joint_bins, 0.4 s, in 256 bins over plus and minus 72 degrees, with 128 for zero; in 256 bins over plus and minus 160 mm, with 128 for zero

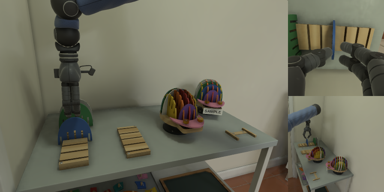R joints 106 -1 -120 73 -64 26 16, 848 150 948, -4 2 -100, -86 50 5, 14, tips 0 -19 176, 15 18 178, -15 17 178. Torso joints 716. Camera 267 432 1216, 62 -72 -32, -75 -66 5

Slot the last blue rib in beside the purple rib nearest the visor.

128 128 128 128 128 128 128 23 128 128 128 128 128 128 128 128 128 128
